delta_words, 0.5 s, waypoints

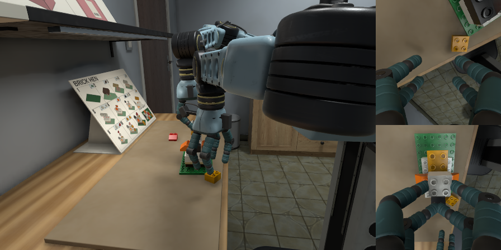R 12 217 639, 6 100 0, 100 -6 -8, 24, tips 19 -18 130, 19 22 131, -19 3 126, -19 -5 127. L 46 262 497, 0 100 0, 65 0 76, 46, tips 18 31 131, 19 -31 131, -19 -31 131, -19 31 131. Base. Camera 1157, -1 32 95, 100 4 0

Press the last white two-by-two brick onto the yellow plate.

R down 4 away 12 ccw 1 close 15t500538475i500445450m500462460r500539460 L open 1t500500500i500500500m500500500r500500500 B500500500
